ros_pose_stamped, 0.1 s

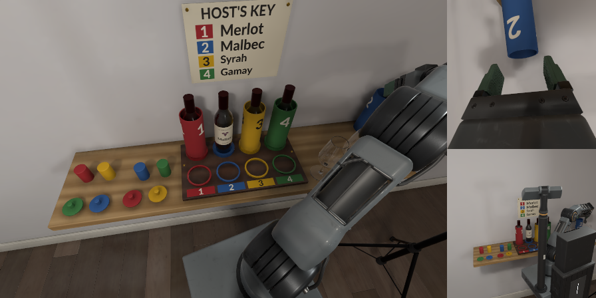R 327 -575 209, 60 -31 -74, 46 89 0, 74. Base. Camera 11 139 592, 59 -23 -77, -36 -93 0
pose: {position: {x: 0.3271, y: -0.5753, z: 0.2087}, orientation: {x: 0.219, y: 0.908, z: -0.084, w: 0.348}}
gripper: {position: 0.0743}
base: {forward: 0.0000, left: 0.0000, turn_left: 0.000}

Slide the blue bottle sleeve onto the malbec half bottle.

pose: {position: {x: 0.3365, y: -0.5771, z: 0.1964}, orientation: {x: 0.219, y: 0.908, z: -0.084, w: 0.348}}
